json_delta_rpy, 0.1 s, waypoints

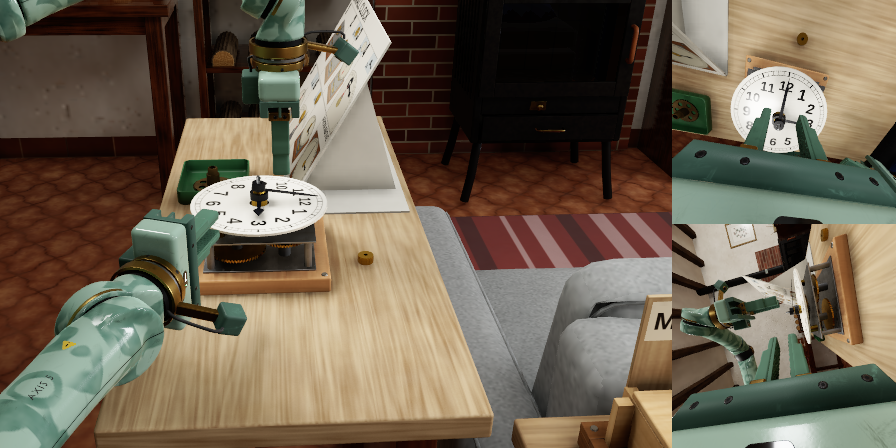R 446 -1 909, 33 94 1, -1 1 -100, 14. L 530 149 930, 0 1 -100, 0 -100 -1, 36. Base. Camera 534 -768 1304, 7 89 -46, 100 -7 1

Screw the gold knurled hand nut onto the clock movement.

{"right": {"position": {"x": 0.3, "y": -0.5, "z": -0.2}, "rotation": {"roll": 0.3, "pitch": -0.1, "yaw": 0.5}}, "left": {"position": {"x": 80.0, "y": -7.7, "z": -39.0}, "rotation": {"roll": 0.0, "pitch": -0.1, "yaw": 0.0}}, "base": {"forward": -0.2, "left": 0.2, "turn_left": 0.0}}
